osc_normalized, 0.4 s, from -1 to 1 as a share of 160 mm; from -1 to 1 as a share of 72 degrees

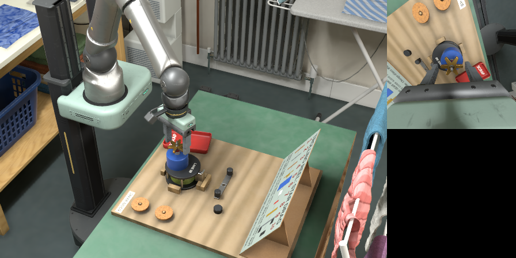R 464 -257 154, 0 0 -100, -94 35 0, 66. Camera 992 -1269 1190, -32 69 -65, 91 42 -1

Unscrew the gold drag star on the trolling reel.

[0.001, -0.001, 0.000, 0.000, -0.001, -0.665, -0.21]
